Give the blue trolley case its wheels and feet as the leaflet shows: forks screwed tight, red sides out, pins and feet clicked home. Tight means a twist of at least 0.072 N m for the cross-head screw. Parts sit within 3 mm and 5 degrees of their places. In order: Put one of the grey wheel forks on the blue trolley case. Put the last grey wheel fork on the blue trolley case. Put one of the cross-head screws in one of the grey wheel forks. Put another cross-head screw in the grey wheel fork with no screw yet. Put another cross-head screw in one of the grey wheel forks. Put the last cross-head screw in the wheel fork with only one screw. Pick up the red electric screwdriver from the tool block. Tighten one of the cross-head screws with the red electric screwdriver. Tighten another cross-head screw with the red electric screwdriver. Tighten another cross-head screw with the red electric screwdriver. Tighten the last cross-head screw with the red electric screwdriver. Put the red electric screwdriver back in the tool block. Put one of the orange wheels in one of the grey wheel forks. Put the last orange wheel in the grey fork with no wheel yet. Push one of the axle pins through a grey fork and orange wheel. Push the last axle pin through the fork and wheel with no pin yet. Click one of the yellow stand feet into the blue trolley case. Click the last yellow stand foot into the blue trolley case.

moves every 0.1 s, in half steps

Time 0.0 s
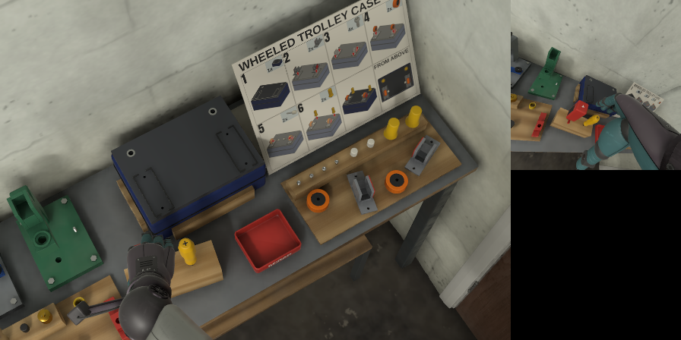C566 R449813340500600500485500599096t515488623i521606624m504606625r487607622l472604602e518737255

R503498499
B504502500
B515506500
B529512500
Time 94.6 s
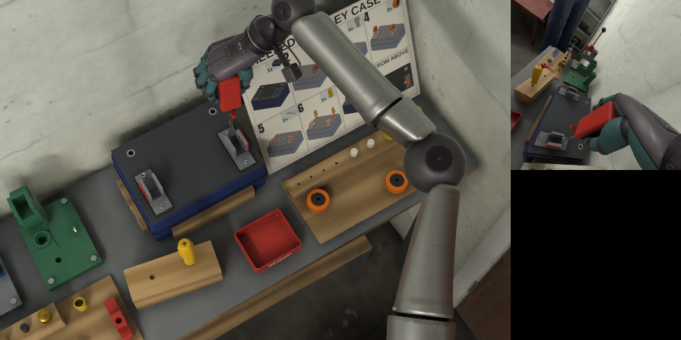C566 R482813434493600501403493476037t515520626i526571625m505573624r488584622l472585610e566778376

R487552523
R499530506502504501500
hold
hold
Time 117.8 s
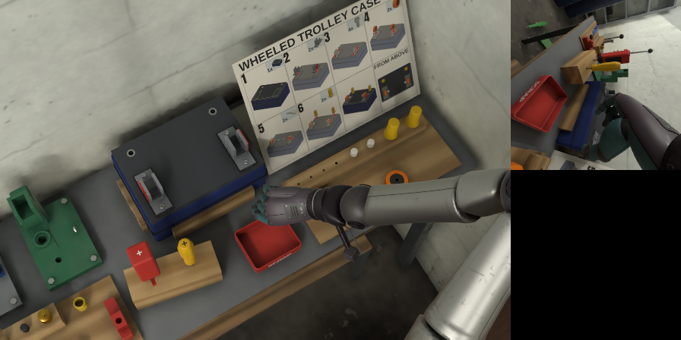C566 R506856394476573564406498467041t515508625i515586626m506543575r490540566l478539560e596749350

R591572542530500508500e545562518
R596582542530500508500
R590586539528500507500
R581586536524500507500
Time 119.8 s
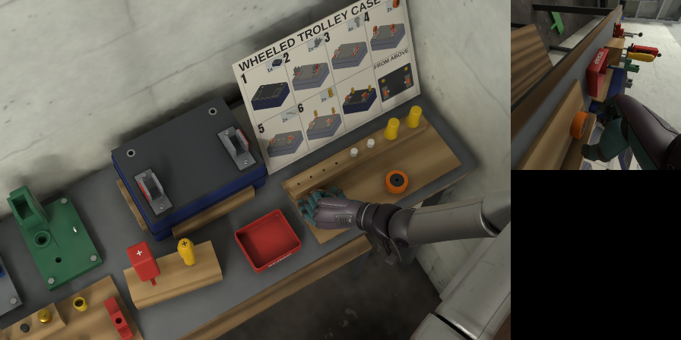C566 R529882406472553580406500467041t515508625i515586626m506543575r490540566l478539560e611776355

R506544494
R504538497
R501524498
hold
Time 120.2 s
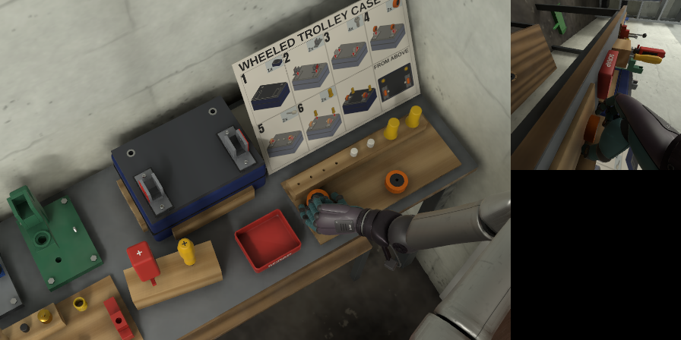C566 R530888405472552580406500467041t515508625i515586626m506543575r490540566l478539560e612782357

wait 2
Rt500504500i500496500
hold
Rt500504500i500496500
Rt500504500i500496500
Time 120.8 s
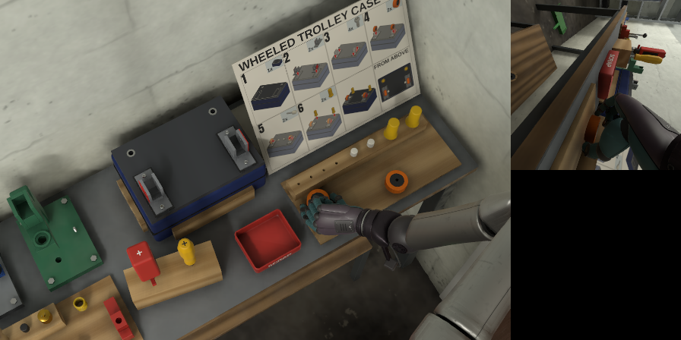C566 R530888405472553580406500467036t515512625i515582626m506543575r490540566l478539560e612783357

Ri500496500
Rt500503500i500495500
Rt500503500i500495500
Rt500504500i500495500
Rt500499500i500499500
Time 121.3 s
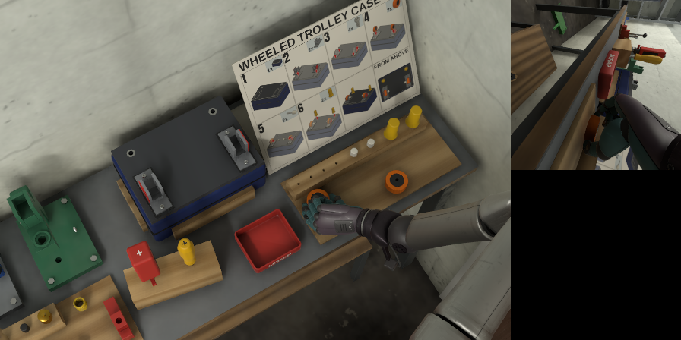C566 R530888405472553580406500467031t515514624i515576626m506543574r490540566l478539560e611783357

Rt500503499i500496499m500500499r500500499
Rt500508499i500491499m500500497r500500497l501501498
Rt501512498i501488498
Rm500500497r500500497l501501497
Rt501513499i501488498m500500497r500500497
Rm500500497r500500497l500500498
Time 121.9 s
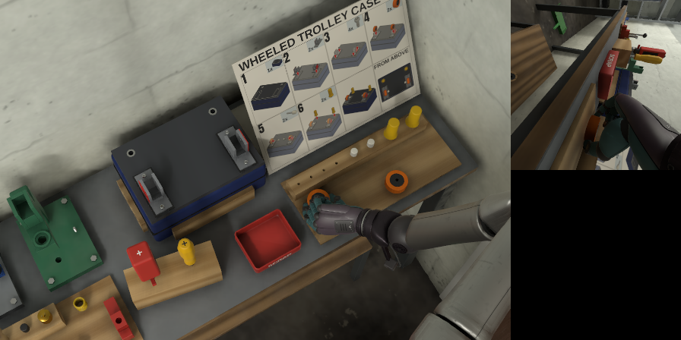C566 R530888405472553580406500467028t515516624i515575625m506543570r490540562l479540556e612783357

Rm500500497r500500497l500500498
Rm500500497r500500497l500500498
hold
R501496498t500513498m501500497r500501497l500501498
R500478496496504500500
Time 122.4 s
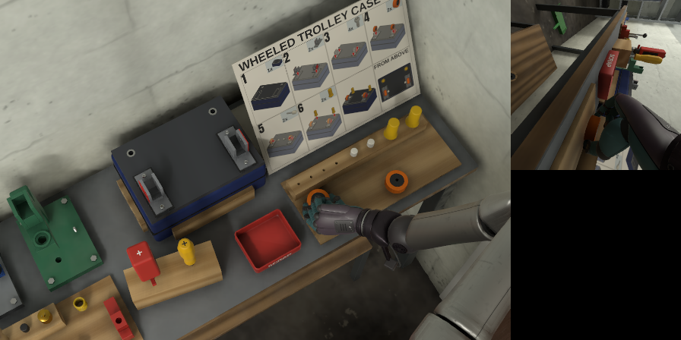C566 R530888405472553580406500467028t515516625i515575625m506543566r490540559l479540554e612783357

R500454491491510500500m500500497l500501498
R498426476480520495500
R493408459469528494500t500512498m500501498r499501499l500501498
R485402453460536494500
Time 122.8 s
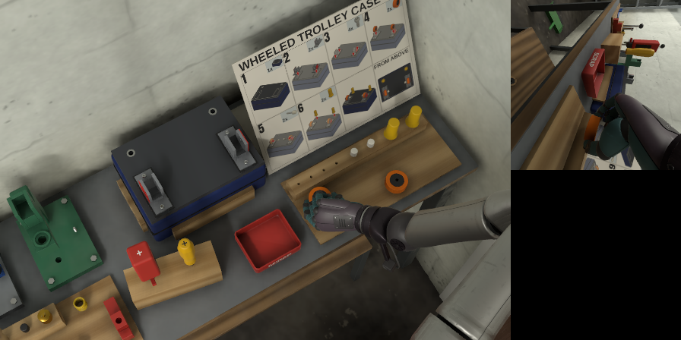C566 R530878402481561577403499476028t515516624i515575625m506544563r490541557l478541552e610770353

R476404457456540496500
R468410468454540500500m500501500r500502499
R460414482452542503500
R454420497453542506500
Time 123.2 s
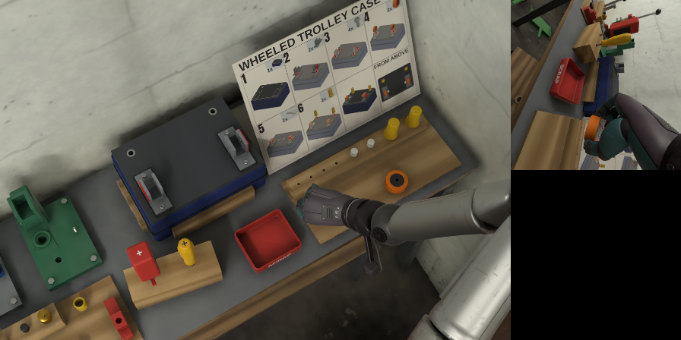C566 R526863396498580560400497500029t515516624i515575625m507545563r490543556l478542551e598747347

R448426510454542508500
R446432522456542512500
R444438530457542515500
R444446538458542518500
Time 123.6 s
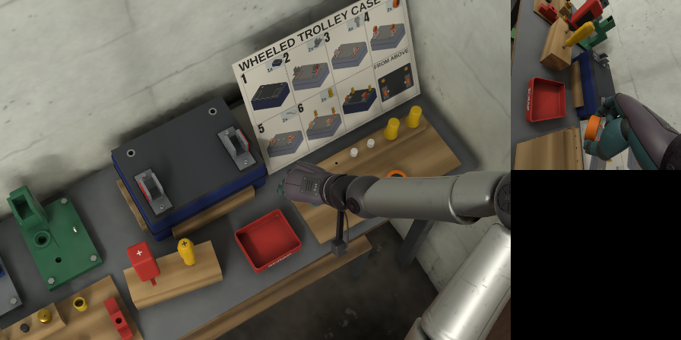C566 R517852398505593536404495527029t515516624i515575625m507545563r490543556l478542551e588736342

R443452544459542520500
R443458548461540524500
R443460553462542527500
R444466555463542529500
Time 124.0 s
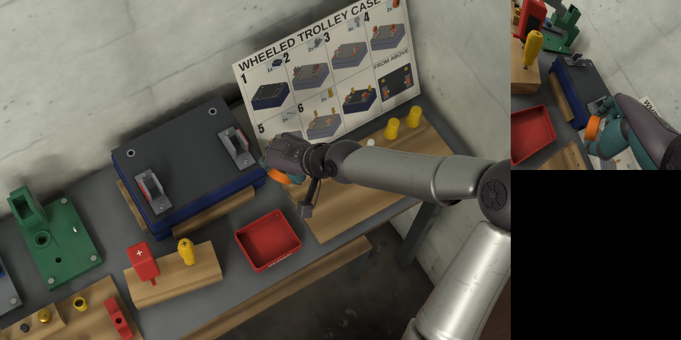C566 R506845405497599512414492551029t514516624i515575625m507545563r490543556l478542551e583736345

R443470560466542531500
R442476566470540533500
R442482571471540534500
R440490574474538534500
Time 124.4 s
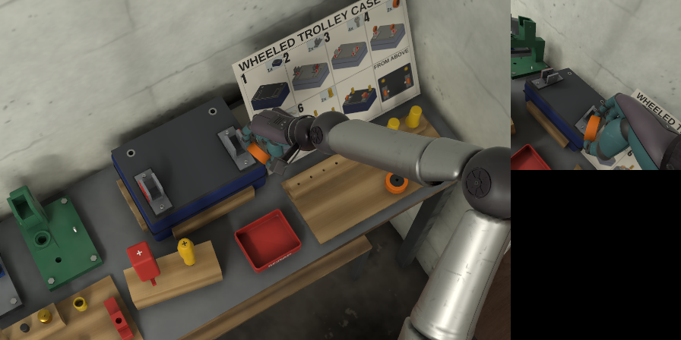C566 R496840416479598494432489572029t514516624i515575625m507545563r490543556l478542551e579741352

R441498572477536533500
R454510557484528528500
R469518538491520520500
R487514518
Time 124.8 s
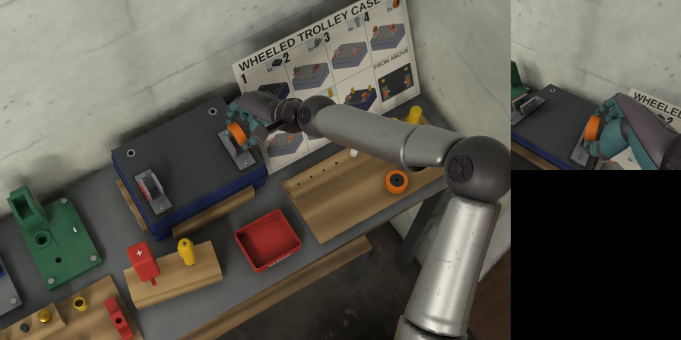C566 R486841427461591489448488584029t514516624i515575625m507545563r490543556l478542551e577750360

R494506506
R500500500500502500500
hold
hold
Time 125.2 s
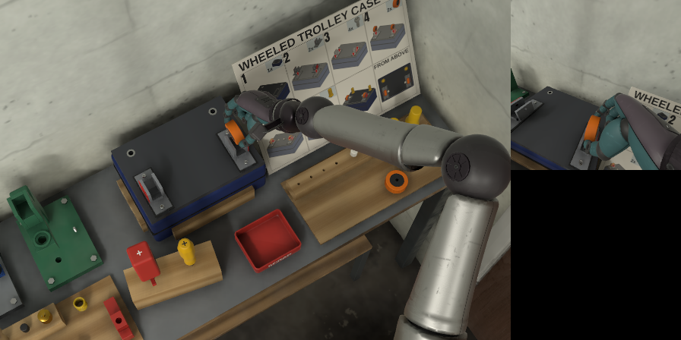C566 R485842428460591489450488586029t514516624i515575625m507545563r490543556l478542551e576751361

R502504497501502498500
R500510496503504499500
R500512496
R499512497501502498500
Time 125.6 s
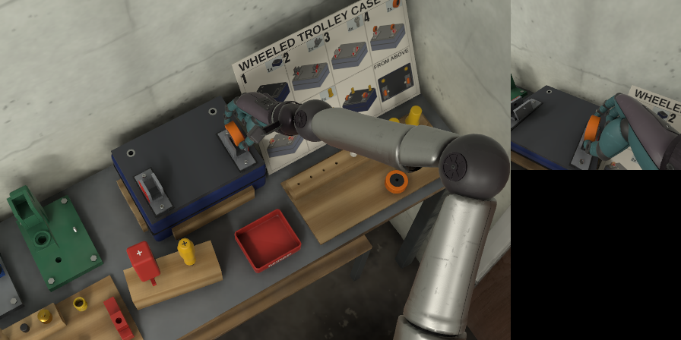C566 R485843427460591490451488586029t514516624i515575625m507545563r490543556l478542551e575750361

R499508497
R496506495500500500500
R499506497496500507500
R504508497492500514500
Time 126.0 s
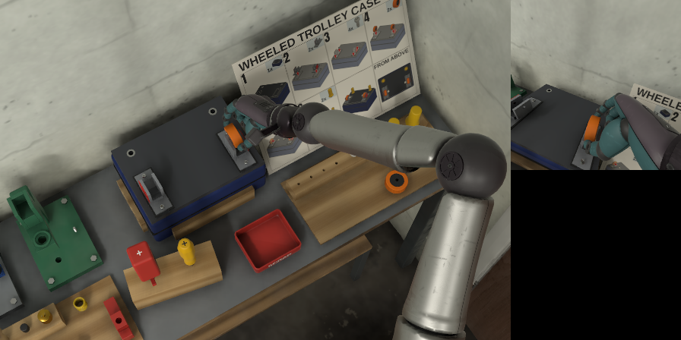C566 R485845427460591490451488586029t514516624i515575625m507545563r490543556l478542551e575751362

R510512503490500517500
R511512504489500519500
R510508503492500514500
hold
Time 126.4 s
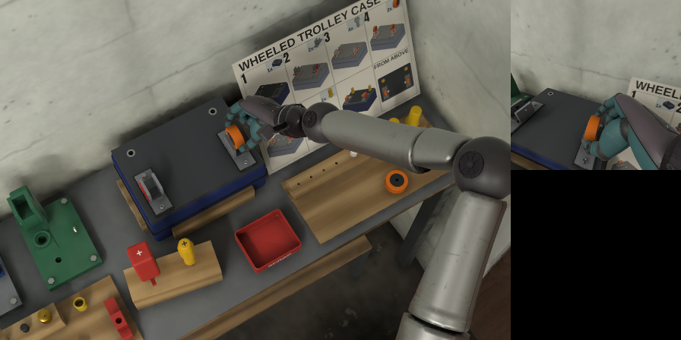C566 R486847428451586485453488587029t514516624i515575625m507545563r490543556l478542551e583760365

hold
hold
R501514498
R501530498t502513498
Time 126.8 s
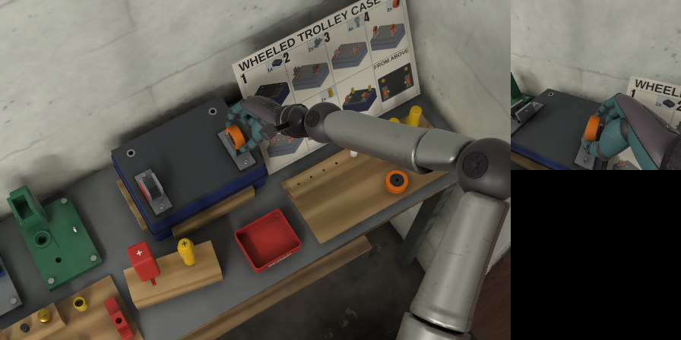C566 R486848428450585484453488587029t514516624i515575625m507545563r490543556l478542551e584762365

R501538498
R501534498
R501520498
hold
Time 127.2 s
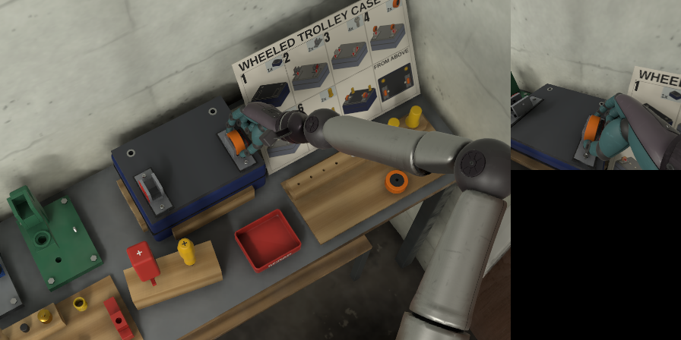C566 R486854428450585484452488587029t515516624i515575625m507545563r490543556l478542551e585766367

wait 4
R503498499
hold
hold
Rt500506499i501494499
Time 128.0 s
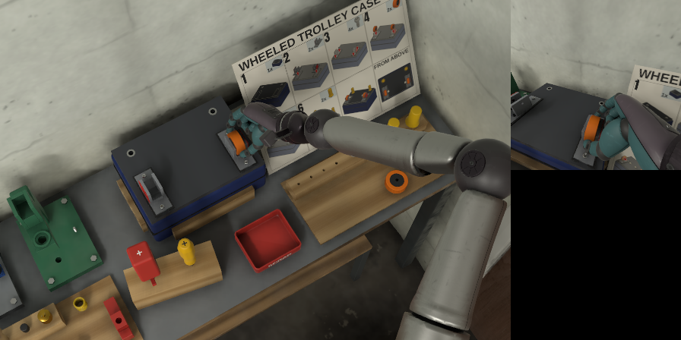C566 R486854428450585484453488587029t515516624i515575625m507545563r490543556l478542551e585767367

Rt500501500i500499500
Rt500498500i500502500
Rt500496500i500504500
Rt500493500i500508500m500499503r500499502l500499501
Rt500495500m500499507r500500504l501497503
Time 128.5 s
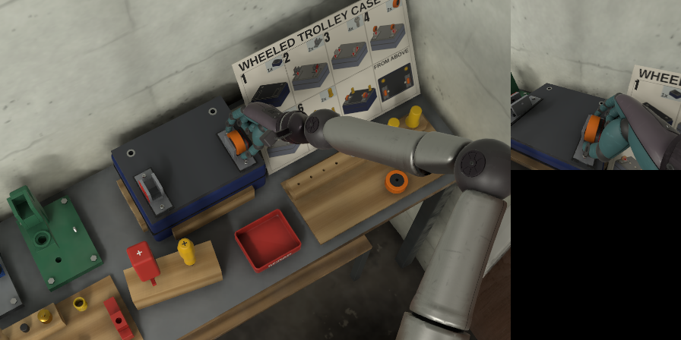C566 R486854428450585484453488587037t515511624i515582626m507545564r490543557l478541551e585767367

Rt500498500i500504500m500498507r500499504l500499504
Rm500499507r500497504l500499503
Rm500500505r500497504l500499506
Rr500499503l501499505
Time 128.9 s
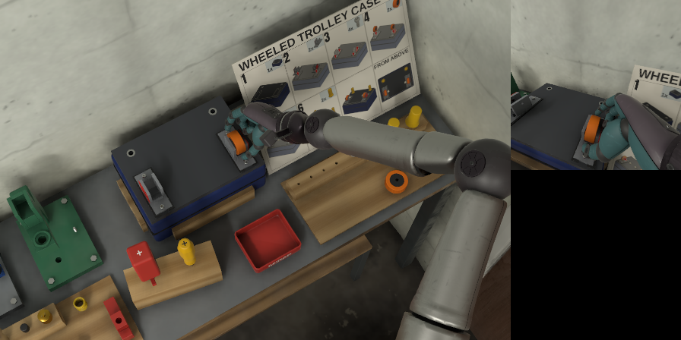C566 R486854428450585484453488587039t515510624i515584626m507543573r490540562l478539557e585767367

Rr500500502
Rr500500502
Rr500500502
Rr500500502
R501488498t500498500i500502500
R501468498r500500501
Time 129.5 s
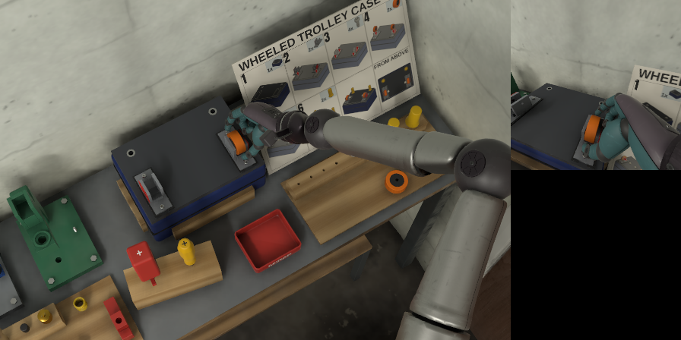C566 R486854428450585484453488587039t515510624i515584626m507544574r490540565l479539559e585766367

R509452496501500498500
R522446494504502493500
R547458490509504484500
R577476486512504475500
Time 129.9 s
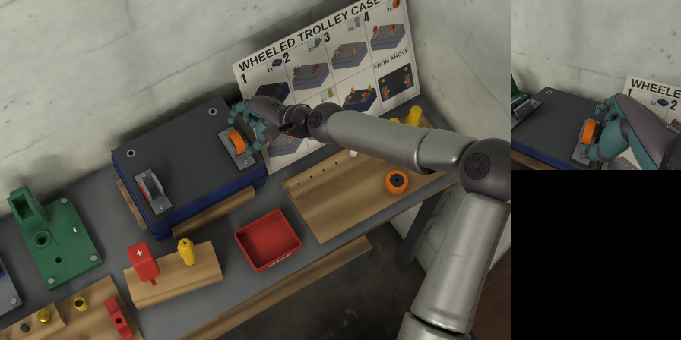C566 R489846427453587487453488588041t515508624i515586626m507544574r490540566l479539559e584757362

R603494484514506467500
R618508482516508459500
R623520482519510453500
R624530480521510447500
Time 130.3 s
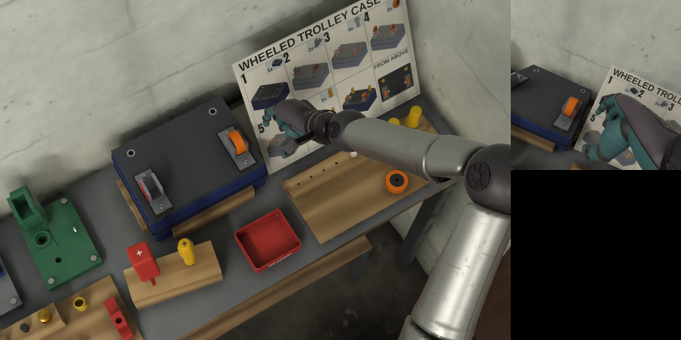C566 R509847425473596497455490589041t515508624i515586626m507544574r490540566l479539559e581743353

R621536481520510445500
R621540481521510443500
R618544482522510441500
R618546482522510441500
